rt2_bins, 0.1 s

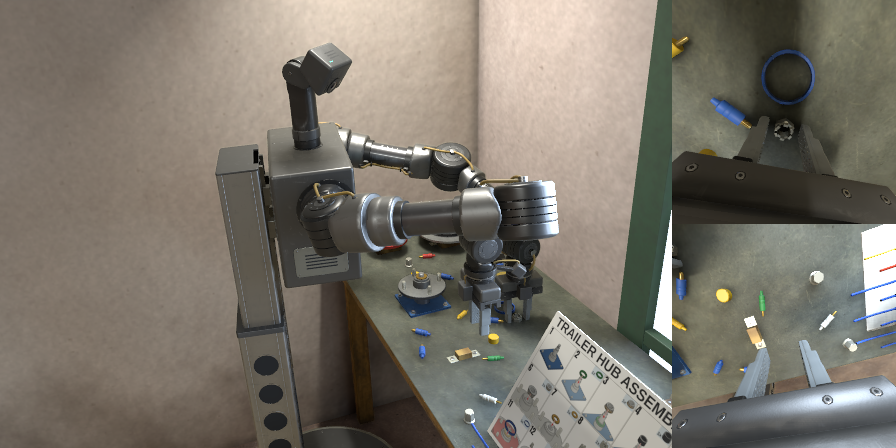R 381 -240 141, 0 0 -100, 10 -99 0, 39. L 545 -54 13, 0 0 -100, 100 5 0, 39. Base. Camera -2 -1384 971, 6 90 -43, 99 -11 -9

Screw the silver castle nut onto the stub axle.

0 128 128 128 128 128 128 165 128 128 128 128 128 128 220 128 128 128
